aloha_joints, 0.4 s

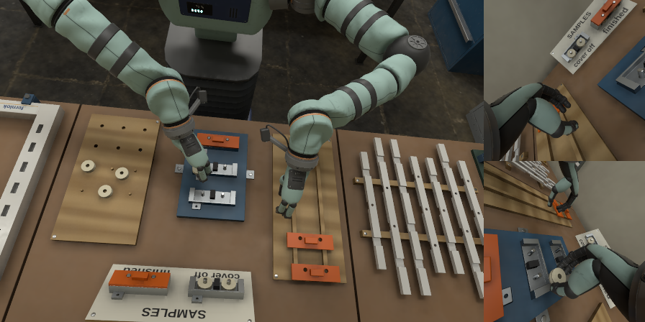R joints 127 42 -116 103 81 -36 79, 545 3 58, 0 0 -100, 83 56 0, 23, tips 12 19 105, 20 55 106, 6 55 105. L joints 88 65 -71 102 82 -79 85, 610 200 65, 0 0 -100, -100 1 0, 25, tips 13 -21 104, 20 -58 105, 5 -58 105. Torso joints 177. Camera 816 52 677, -44 8 -90, -5 99 11
[1.529, 1.142, -1.233, 1.778, 1.437, -1.387, 1.491, 0.31, 0.013, -0.021, 0.104, 0.020, -0.058, 0.105, 0.005, -0.058, 0.105, 2.215, 0.732, -2.030, 1.801, 1.418, -0.636, 1.380, 0.29, 0.012, 0.019, 0.105, 0.020, 0.055, 0.106, 0.006, 0.055, 0.105, 0.177]

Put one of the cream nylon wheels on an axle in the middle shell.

[1.494, 1.098, -1.189, 1.419, 1.488, -1.226, 1.116, 0.31, 0.013, -0.021, 0.104, 0.020, -0.058, 0.105, 0.005, -0.058, 0.105, 2.250, 0.566, -1.995, 1.759, 1.415, -0.695, 1.548, 0.10, 0.014, 0.031, 0.102, 0.019, 0.047, 0.104, 0.005, 0.050, 0.103, 0.177]
